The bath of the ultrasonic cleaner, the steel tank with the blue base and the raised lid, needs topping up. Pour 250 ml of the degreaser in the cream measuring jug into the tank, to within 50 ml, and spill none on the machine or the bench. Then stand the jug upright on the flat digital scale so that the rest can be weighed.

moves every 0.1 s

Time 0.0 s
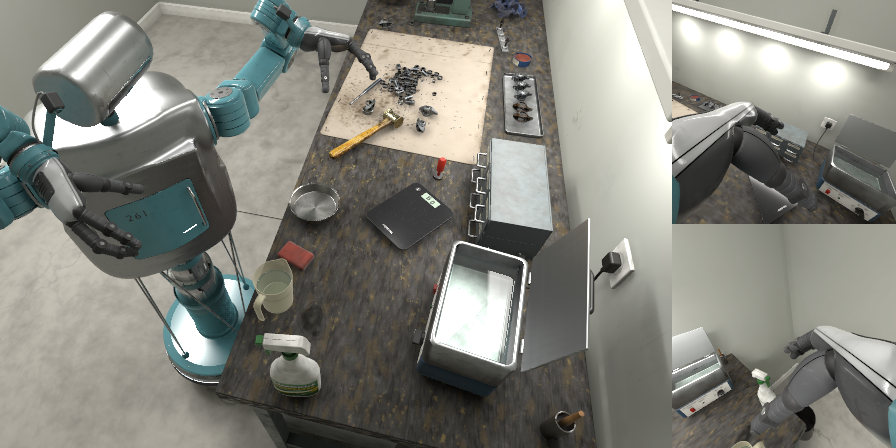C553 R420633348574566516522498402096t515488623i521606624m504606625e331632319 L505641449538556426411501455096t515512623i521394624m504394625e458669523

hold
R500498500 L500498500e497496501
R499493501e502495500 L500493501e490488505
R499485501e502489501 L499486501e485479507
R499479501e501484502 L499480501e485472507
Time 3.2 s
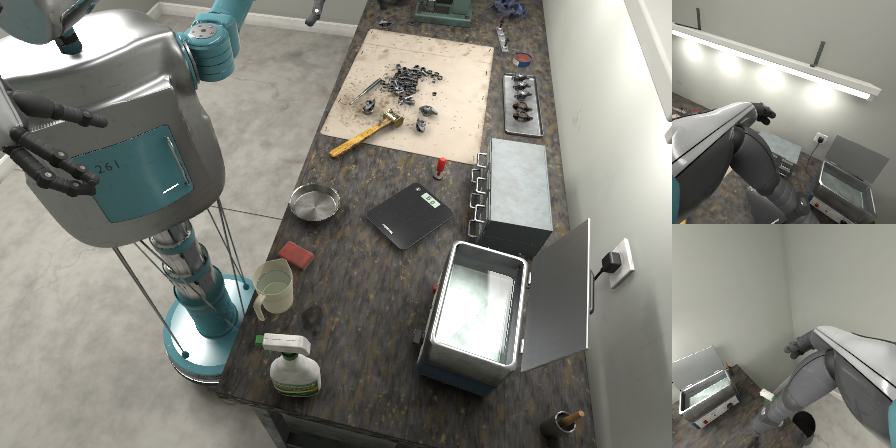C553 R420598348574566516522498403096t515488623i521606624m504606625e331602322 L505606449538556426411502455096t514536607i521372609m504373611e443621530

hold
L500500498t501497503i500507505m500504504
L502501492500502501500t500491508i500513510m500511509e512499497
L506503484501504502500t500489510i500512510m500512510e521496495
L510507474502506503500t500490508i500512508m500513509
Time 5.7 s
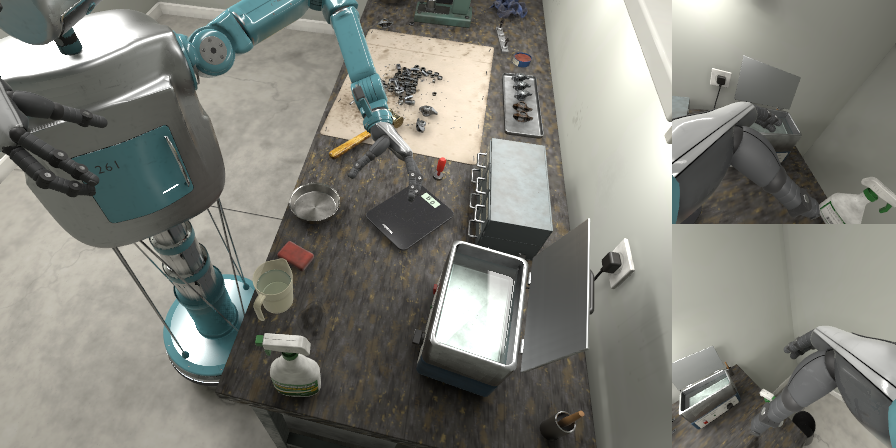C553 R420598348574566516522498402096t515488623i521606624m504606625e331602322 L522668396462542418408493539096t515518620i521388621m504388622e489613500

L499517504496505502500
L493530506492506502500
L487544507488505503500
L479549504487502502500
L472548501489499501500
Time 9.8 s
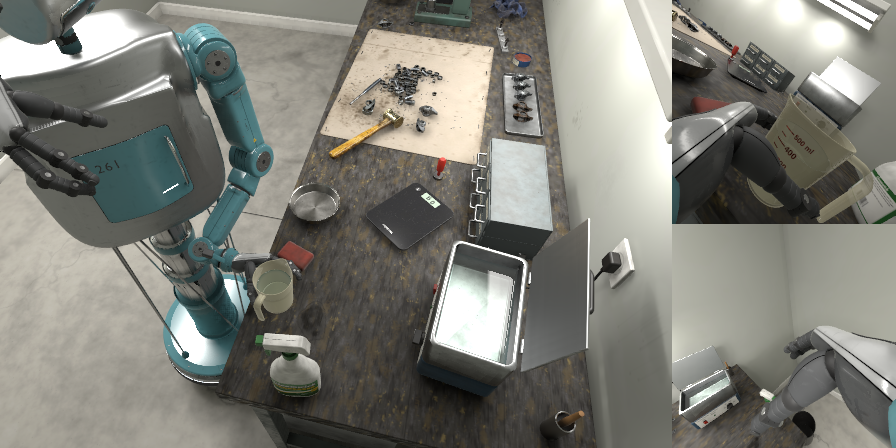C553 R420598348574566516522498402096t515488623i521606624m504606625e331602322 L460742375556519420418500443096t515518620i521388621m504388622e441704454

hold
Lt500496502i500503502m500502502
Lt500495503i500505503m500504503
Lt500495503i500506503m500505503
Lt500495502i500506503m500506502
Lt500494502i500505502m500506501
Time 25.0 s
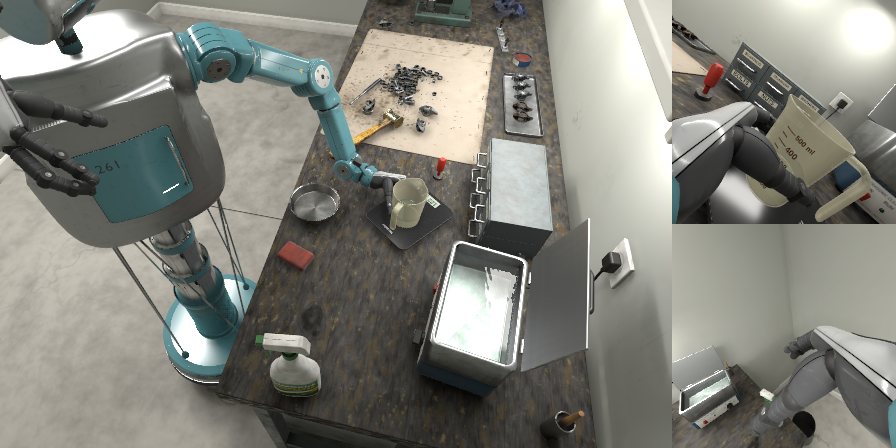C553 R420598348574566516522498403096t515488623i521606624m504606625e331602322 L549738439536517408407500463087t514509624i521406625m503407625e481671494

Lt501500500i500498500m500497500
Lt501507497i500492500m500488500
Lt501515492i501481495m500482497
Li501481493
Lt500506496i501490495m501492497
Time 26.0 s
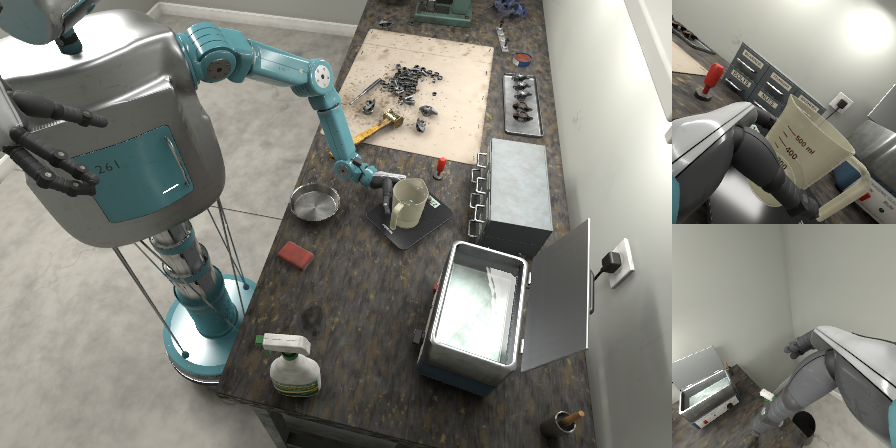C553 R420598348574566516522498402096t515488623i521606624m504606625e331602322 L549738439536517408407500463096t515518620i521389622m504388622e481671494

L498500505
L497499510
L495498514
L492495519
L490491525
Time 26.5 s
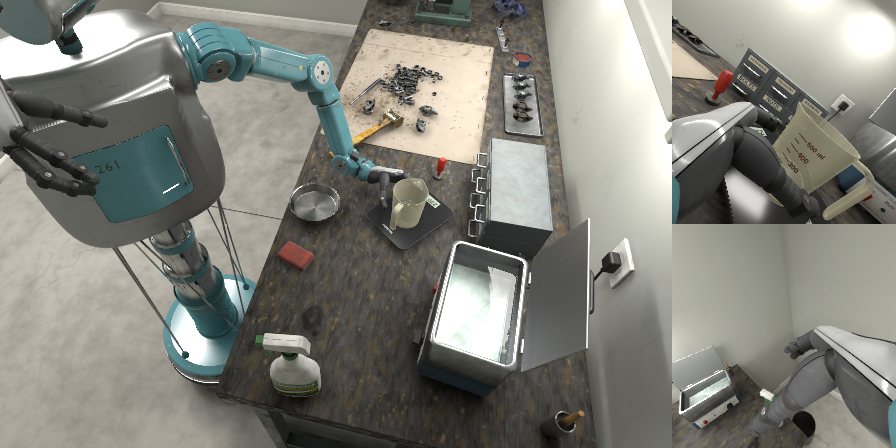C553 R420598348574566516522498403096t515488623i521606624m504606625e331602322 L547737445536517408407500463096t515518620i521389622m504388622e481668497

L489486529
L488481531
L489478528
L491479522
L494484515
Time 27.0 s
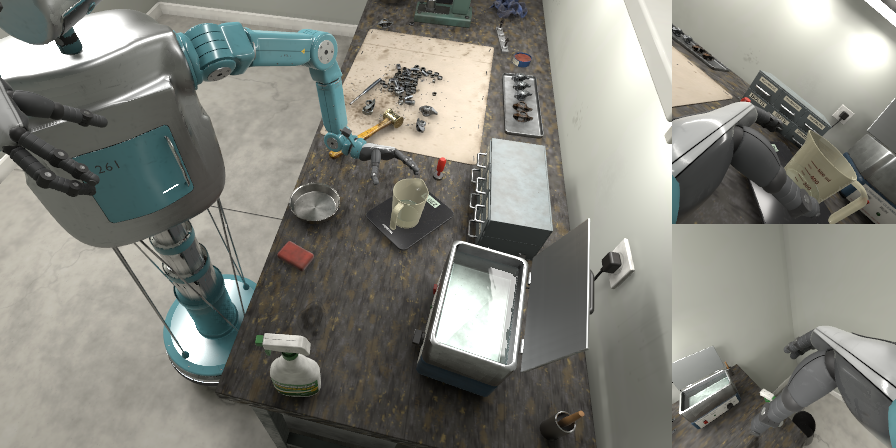C553 R420598348574566516522498403096t515488623i521606624m504606625e331602322 L541728459536517409407500463096t516518620i521389622m504388622e484654503

L496490509
L498494505
hold
hold
hold
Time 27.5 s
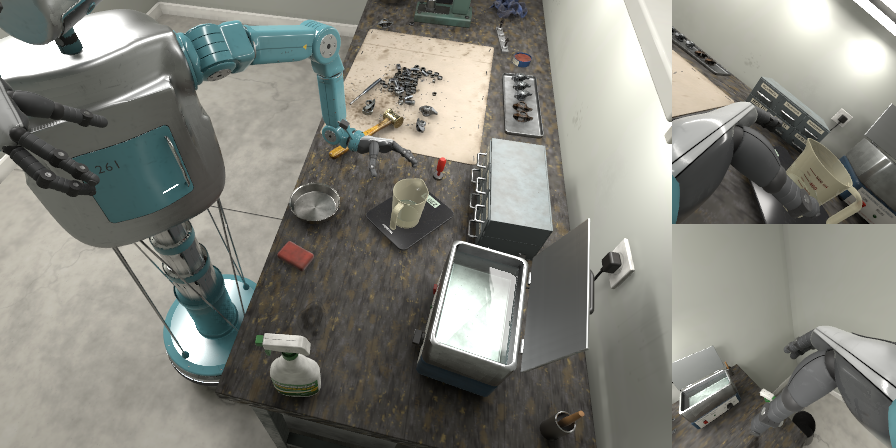C553 R420598348574566516522498402096t515488623i521606624m504606625e331602322 L540724463536517408407500463096t516518620i521389622m504388622e486650503

hold
hold
hold
hold
hold
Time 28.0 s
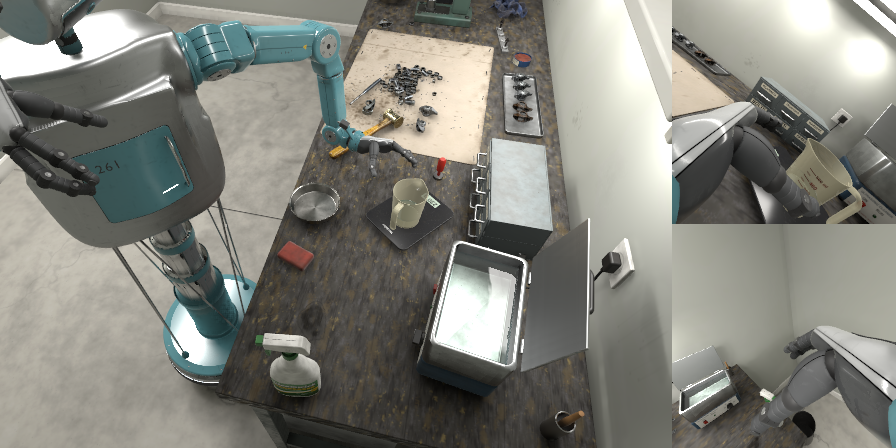C553 R420598348574566516522498403096t515488623i521606624m504606625e331602322 L540724463536517408407500463096t516518620i521389622m504388622e486651503

hold
hold
hold
hold
hold
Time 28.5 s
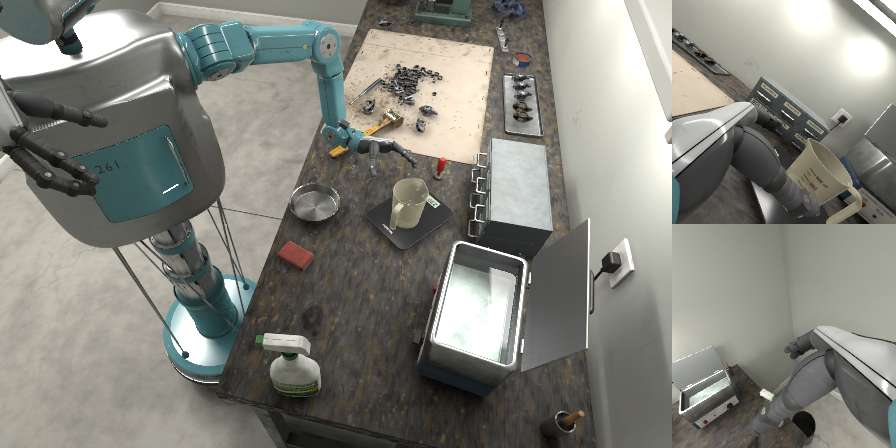C553 R420598348574566516522498403096t515488623i521606624m504606625e331602322 L540724463536517408407500463096t516518620i521389622m504388622e486651503

hold
hold
hold
hold
hold
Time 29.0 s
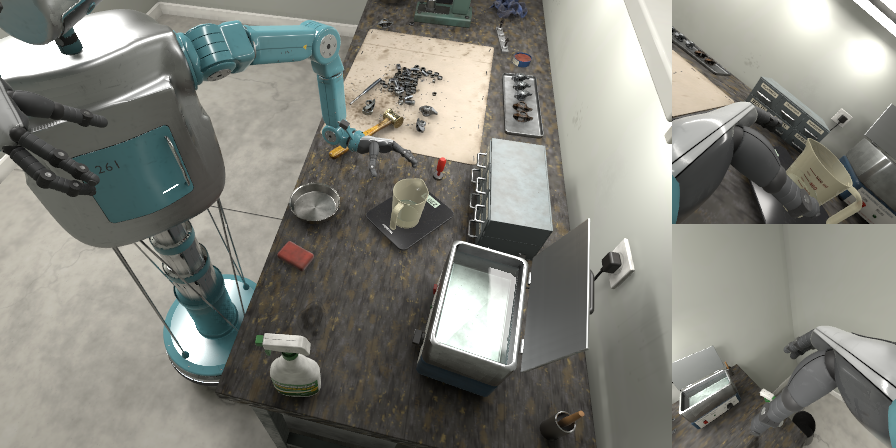C553 R420598348574566516522498403096t515488623i521606624m504606625e331602322 L540724463536517408407500463096t516518620i521389622m504388622e486651503

done
